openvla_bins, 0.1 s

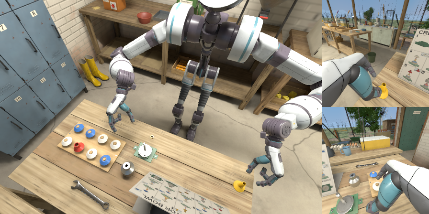R -207 96 864, 31 87 39, -82 45 -36, 59, tips 21 4 153, 21 111 155, 9 55 92. L 448 331 748, -50 70 51, -45 -71 54, 23, tips 21 -28 153, 22 -88 155, 9 -55 93. Base. Camera 899, 2 -61 -79

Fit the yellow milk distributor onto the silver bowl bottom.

128 128 128 128 128 128 125 128 128 128 128 128 128 128 128 128 126 130 129 128 128 128 49 128 128 128 128 128 128 128 128 128 128 128 128
